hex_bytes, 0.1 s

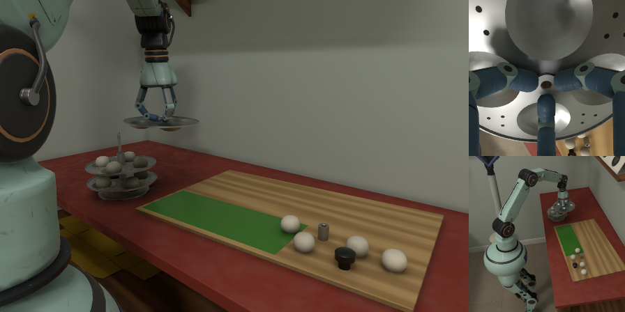R -192 142 897, 2 100 2, 100 -2 8, 17, tips 0 -17 133, 14 8 134, -15 8 134. Base. Camera 362, 0 26 97, 100 1 0

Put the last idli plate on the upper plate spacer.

88F6EA8068058097C2FB1800800800800800800800800800800800800
